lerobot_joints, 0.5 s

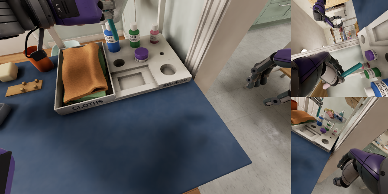R joints 113 87 -61 144 80 -71 39, 405 -228 122, 0 0 -100, 94 35 0, 34, tips 15 22 124, 21 71 126, 4 71 125, -12 72 122. L joints -23 102 57 128 25 -3 -3, 562 168 203, 94 -14 -30, 9 98 -19, 7, tips 15 -34 125, 23 -58 125, 6 -54 125, -10 -43 56. Torso joints 267. Base. Head 8 56. Camera 198 10 356, 55 8 -83, 14 -99 0
{"right_j1.pos": 113.4, "right_j2.pos": 86.9, "right_j3.pos": -60.6, "right_j4.pos": 143.7, "right_j5.pos": 80.4, "right_j6.pos": -70.8, "right_j7.pos": 39.2, "right_grip.pos": 35, "right_thumb_x.pos": 14.9, "right_thumb_y.pos": 22.3, "right_thumb_z.pos": 124.4, "right_index_x.pos": 20.9, "right_index_y.pos": 70.9, "right_index_z.pos": 125.6, "right_middle_x.pos": 3.9, "right_middle_y.pos": 71.4, "right_middle_z.pos": 125.5, "right_ring_x.pos": -12.2, "right_ring_y.pos": 71.7, "right_ring_z.pos": 121.7, "left_j1.pos": -23.3, "left_j2.pos": 102.0, "left_j3.pos": 56.9, "left_j4.pos": 127.6, "left_j5.pos": 25.2, "left_j6.pos": -2.6, "left_j7.pos": -2.5, "left_grip.pos": 7, "left_thumb_x.pos": 15.3, "left_thumb_y.pos": -34.5, "left_thumb_z.pos": 124.9, "left_index_x.pos": 23.5, "left_index_y.pos": -57.8, "left_index_z.pos": 125.4, "left_middle_x.pos": 6.2, "left_middle_y.pos": -54.5, "left_middle_z.pos": 125.1, "left_ring_x.pos": -9.9, "left_ring_y.pos": -43.3, "left_ring_z.pos": 55.9, "t1.pos": 266.5, "forward.pos": 0.0, "left.pos": 0.0, "turn_left.pos": 0.0, "pan.pos": 7.9, "tilt.pos": 56.0}

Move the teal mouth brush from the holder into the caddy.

{"right_j1.pos": 113.4, "right_j2.pos": 87.0, "right_j3.pos": -60.6, "right_j4.pos": 143.7, "right_j5.pos": 80.4, "right_j6.pos": -70.7, "right_j7.pos": 39.2, "right_grip.pos": 35, "right_thumb_x.pos": 14.8, "right_thumb_y.pos": 21.6, "right_thumb_z.pos": 124.5, "right_index_x.pos": 20.9, "right_index_y.pos": 70.8, "right_index_z.pos": 125.7, "right_middle_x.pos": 3.9, "right_middle_y.pos": 71.6, "right_middle_z.pos": 125.6, "right_ring_x.pos": -12.4, "right_ring_y.pos": 71.2, "right_ring_z.pos": 121.9, "left_j1.pos": -39.2, "left_j2.pos": 117.3, "left_j3.pos": 72.1, "left_j4.pos": 121.1, "left_j5.pos": 16.5, "left_j6.pos": -6.0, "left_j7.pos": -3.5, "left_grip.pos": 0, "left_thumb_x.pos": 17.1, "left_thumb_y.pos": -46.4, "left_thumb_z.pos": 120.8, "left_index_x.pos": 22.2, "left_index_y.pos": -50.9, "left_index_z.pos": 123.1, "left_middle_x.pos": 5.7, "left_middle_y.pos": -50.7, "left_middle_z.pos": 123.6, "left_ring_x.pos": -9.9, "left_ring_y.pos": -43.4, "left_ring_z.pos": 56.0, "t1.pos": 266.6, "forward.pos": 0.0, "left.pos": 0.0, "turn_left.pos": 0.0, "pan.pos": 7.9, "tilt.pos": 55.9}
